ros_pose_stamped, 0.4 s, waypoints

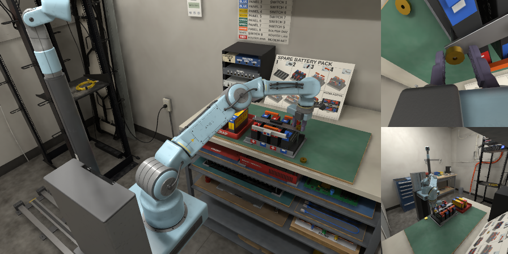R 697 -272 131, -1 0 -100, 35 94 0, 36. Base. Camera -374 -536 836, 64 54 -54, 60 -80 -9
pose: {position: {x: 0.6973, y: -0.2722, z: 0.1309}, orientation: {x: -0.179, y: -0.984, z: 0.001, w: 0.003}}
gripper: {position: 0.0358}
base: {forward: 0.0000, left: 0.0000, turn_left: 0.000}

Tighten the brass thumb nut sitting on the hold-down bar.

pose: {position: {x: 0.7105, y: -0.2697, z: 0.1309}, orientation: {x: 0.260, y: -0.966, z: -0.001, w: 0.002}}
base: {forward: 0.0000, left: 0.0001, turn_left: 0.000}
